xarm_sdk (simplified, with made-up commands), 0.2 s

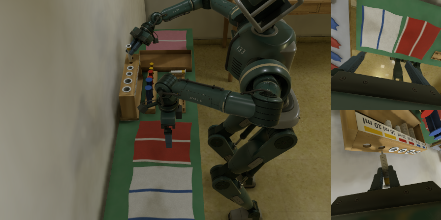R 605 -239 225, 60 62 -50, -72 70 0, 16. L 394 367 301, 0 0 -100, 0 -100 0, 110. Base. Camera 346 1184 1195, 5 -72 -69, -100 -3 -4
right.set_servo_cartesian([605.3, -238.6, 225.1, 179.5, 59.8, -134.6])
right.set_gripper_position(123)
left.set_servo_cartesian([394.2, 367.5, 301.3, -180.0, 0.0, 0.0])
left.set_gripper_position(850)
base.move(0.0, 0.0, 0.0)

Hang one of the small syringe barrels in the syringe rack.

right.set_servo_cartesian([605.3, -238.6, 220.7, 178.7, 60.1, -135.3])
right.set_gripper_position(86)
left.set_servo_cartesian([394.2, 367.4, 301.4, -180.0, 0.0, 0.0])
